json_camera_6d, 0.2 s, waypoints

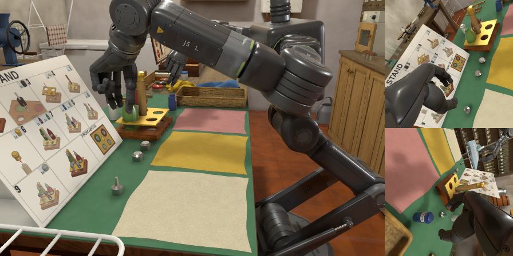R -82 -189 1223, -46 83 33, -2 36 -93, 53, tips 15 13 124, 24 81 125, 6 81 125, -10 40 66, -22 39 60. L -152 -51 669, 0 93 36, 66 27 -70, 36, tips 15 -21 124, 23 -72 126, 6 -72 125, -10 -40 66, -21 -39 60. Base. Camera 385, 0 -93 -36
{"right": {"position": [-0.082, -0.189, 1.223], "rotation": [0.890, 0.430, 0.152, -0.016, 0.362, -0.932], "gripper": 0.053, "thumb": [0.015, 0.013, 0.124], "index": [0.024, 0.081, 0.125], "middle": [0.006, 0.081, 0.125], "ring": [-0.010, 0.040, 0.066], "little": [-0.022, 0.039, 0.060]}, "left": {"position": [-0.152, -0.051, 0.669], "rotation": [0.751, -0.236, 0.617, 0.661, 0.269, -0.701], "gripper": 0.036, "thumb": [0.015, -0.021, 0.124], "index": [0.023, -0.072, 0.126], "middle": [0.006, -0.072, 0.125], "ring": [-0.010, -0.040, 0.066], "little": [-0.021, -0.039, 0.060]}, "base": [0.000, 0.000, 0.000]}

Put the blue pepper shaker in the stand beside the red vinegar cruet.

{"right": {"position": [-0.079, -0.165, 1.233], "rotation": [0.885, 0.353, 0.303, 0.173, 0.355, -0.919], "gripper": 0.051, "thumb": [0.015, 0.014, 0.124], "index": [0.024, 0.080, 0.125], "middle": [0.006, 0.080, 0.125], "ring": [-0.010, 0.040, 0.066], "little": [-0.021, 0.039, 0.060]}, "left": {"position": [-0.152, -0.050, 0.669], "rotation": [0.750, -0.236, 0.617, 0.661, 0.269, -0.700], "gripper": 0.035, "thumb": [0.015, -0.022, 0.125], "index": [0.023, -0.072, 0.126], "middle": [0.006, -0.072, 0.125], "ring": [-0.010, -0.040, 0.066], "little": [-0.020, -0.039, 0.059]}, "base": [0.000, 0.000, 0.000]}
